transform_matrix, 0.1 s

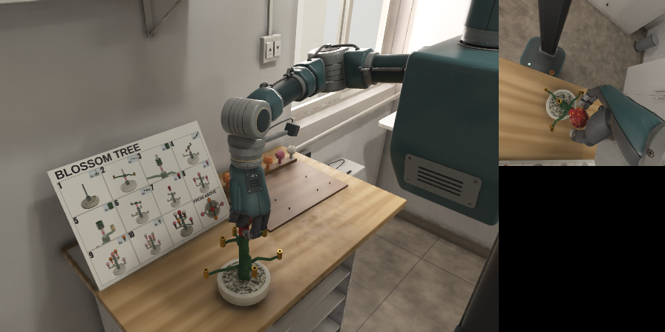R 354 181 216, 47 -7 -88, -83 31 -47, 49, tips 15 15 125, 24 79 126, 7 79 126, -10 40 66, -22 39 59. Camera -97 619 703, 61 -61 -50, -70 -71 1
matrix: -0.301 -0.829 0.471 0.354 -0.950 0.305 -0.069 0.181 -0.086 -0.468 -0.879 0.216; gripper: 0.049; thumb: 0.015 0.015 0.125; index: 0.024 0.079 0.126; middle: 0.007 0.079 0.126; ring: -0.010 0.040 0.066; little: -0.022 0.039 0.059

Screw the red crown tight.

matrix: 0.214 -0.870 0.444 0.354 -0.974 -0.155 0.166 0.179 -0.075 -0.468 -0.881 0.216; middle: 0.007 0.080 0.125; ring: -0.010 0.041 0.065; little: -0.021 0.039 0.059
